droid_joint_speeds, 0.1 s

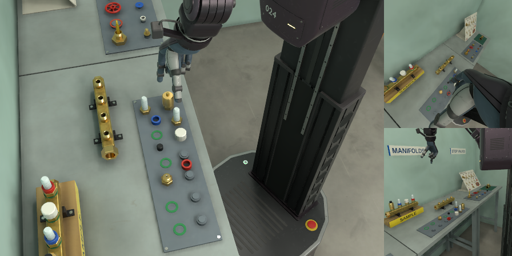R joints 145 -3 -133 100 -46 68 1, 450 24 468, 38 29 -88, -25 -88 -40, 61, tips 13 -11 103, 13 89 104, 5 36 63, -8 33 56, -18 32 50. Torso joints 850. Base. Camera 786 499 1123, -38 -46 -80, -77 63 0

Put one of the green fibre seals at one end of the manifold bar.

[-0.62, 0.51, 0.01, 0.15, 0.00, -0.77, 0.65, 0.25, 0.000, 0.000, 0.000, 0.000, 0.000, 0.000, 0.000, 0.000, 0.000, 0.000, 0.000, 0.000, 0.000, 0.000, 0.000, 0.005, 0.000, 0.000, 0.00]
